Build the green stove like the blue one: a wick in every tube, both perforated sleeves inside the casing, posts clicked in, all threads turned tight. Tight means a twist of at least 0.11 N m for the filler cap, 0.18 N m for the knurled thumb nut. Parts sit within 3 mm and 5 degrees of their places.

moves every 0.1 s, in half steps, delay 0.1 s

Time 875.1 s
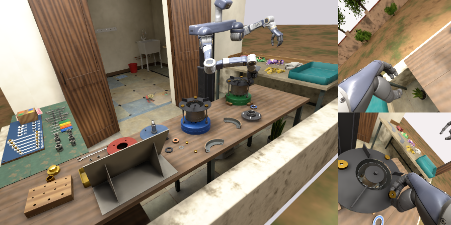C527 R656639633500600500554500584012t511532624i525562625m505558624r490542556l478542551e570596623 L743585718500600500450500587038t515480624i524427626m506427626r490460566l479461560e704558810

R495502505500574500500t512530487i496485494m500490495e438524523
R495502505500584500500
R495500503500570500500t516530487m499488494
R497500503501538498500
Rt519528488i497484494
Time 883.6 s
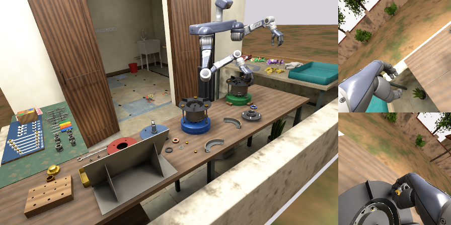C527 R653638635502600499555499416001t515549618i523555623m511574627r490543556l478542551e565620643 L743585718500600500450500587038t515480624i524427626m506427626r490460566l479461560e704558810

Rt502508496i499495498m496480494
Rt501503498i500498499m498492498
Rt500499500i500501500m500501500
Rt499498500i500502500m499501500
R483506495501506502500t499496501i500502500m498500500
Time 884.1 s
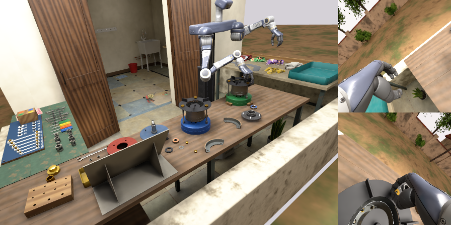C527 R652639635501600499554499416006t515548618i523557623m513581627r490543556l478542551e565620644 L743585718500600500450500587038t515480624i524427626m506427626r490460566l479461560e704558810

Rt500496501i500503500m498499500
Rt500485504i500510502m495498499r500500503l500499501
Rt500482504i500513502m494495498r500498506l501498505
Rt500484504i500516503m494492498r500499503l500498504
Rt500490502i500518503m494489497r500498505l501498504
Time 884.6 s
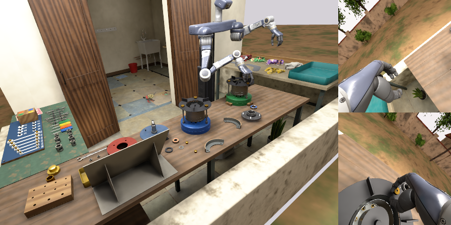C527 R651639636501600500554499416029t515529623i523560623m510586627r490542561l478540555e565620644 L743585718500600500450500587038t515480624i524427626m506427626r490460566l479461560e704558810

R489506489499500502500t500494501i500520503m494486496r500499504l501499504
R489504489499468502500i500522503m495484496r500499504
R489504489501428502500i501524503m498483496l500501503e434470482
R490502489501404502500i501525503m499482496r500500502l500500501e423450469
R493500502502394501500i501505501m501486497l500500501e436438460
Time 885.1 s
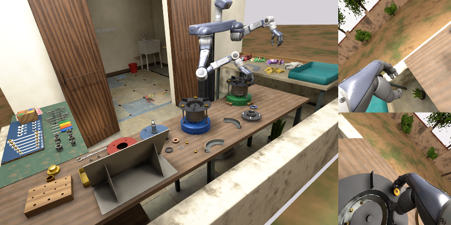C527 R650639633500600500585500448041t514524624i523582626m503577624r490540565l479539559e554614640 L743585717500600500450500587038t515480624i524427626m506427626r490460566l479461560e704558810

R495500509500394500500i501499501
R497500510500402500500i501494501m501490498
R496502507502438501500i501491500m501492498
R495504503502476499500i500491499m501495499
Ri500491499m501498500
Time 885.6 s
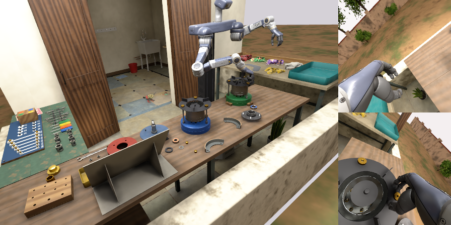C527 R651639634500600500599500512035t514523624i524577626m504569623r490541566l479539560e549603632 L743585718500600500450500587038t515480624i524427626m506427626r490460566l479461560e704558810

Ri500493499m501501501
R496502499499500502500i500494499m502502501
Rt501506499i499495499m502498500r500500499l500500499
Rt502517496i499492498m501493499r500500497l501500498
Rt502524493i498489497m500489497l501500497
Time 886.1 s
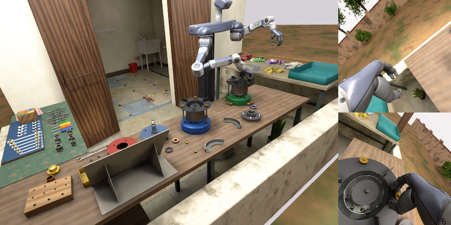C527 R650639634500600500599500512022t516530623i523566624m506569624r490541565l479539559e549603632 L743585718500600500450500587038t515480624i524427626m506427626r490460566l479461560e704558810

Rt499492502i500504501m500502502r500500501l500500501
hold
Rt499492504i501502502m500503501
hold
Rt500505500i500495500
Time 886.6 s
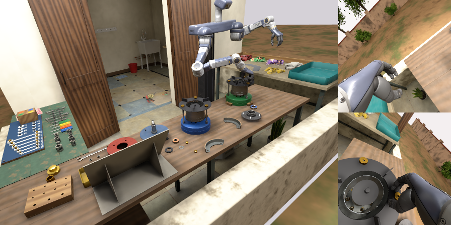C527 R650639634500600500599500512025t515528625i523566626m506571625r490541566l478539560e549603632 L742585718500600500450500587038t515480624i524427626m506427626r490460566l479461560e704558810

Rt500507500i500494500
Rt500507500i500495500
Ri500494500
Rt500507499i500494500
Rt500507499i500494500
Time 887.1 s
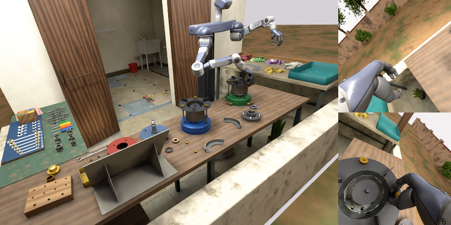C527 R650639634499600500599501513015t515534625i524557626m507571625r490541566l478539560e549603632 L743585718500600500450500587038t515480624i524427626m506427626r490460566l479461560e704558810

Rt500507499i500494500
Ri500495500
Rt500504500
Rt501510496i499493497m500494498r500500499l501500499
Rt503521491i497488495m499487497r500500497l501500497
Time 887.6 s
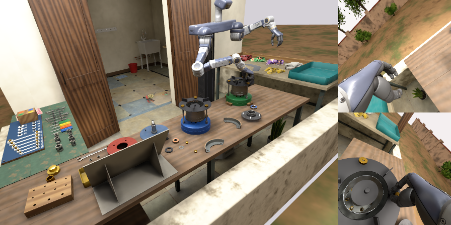C527 R650639634500600500599500512003t515542624i524550626m507570625r490541566l479539559e549603632 L743585718500600500450500587038t515480624i524427626m506427626r490460566l479461560e704558810

Rt504529485i495484493m499484495
Rr500500497l501500497
Rt504521489r500500497l501501497
R493500496m500488495
Rr500500497l500500498
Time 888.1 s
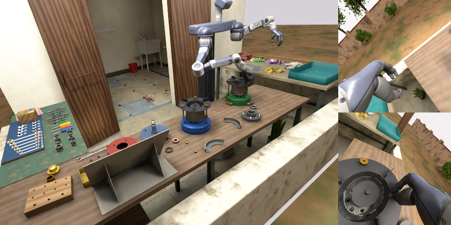C527 R651639635500600500599500513000t514557618i525545624m506564624r490540561l479540555e549603632 L743585718500600500450500587038t515480624i524427626m506427626r490460566l479461560e704558810

Rl500500498
Rt504513493m499488495r500501497l500500498
Rl500501498
hold
Rr499501498l500501499
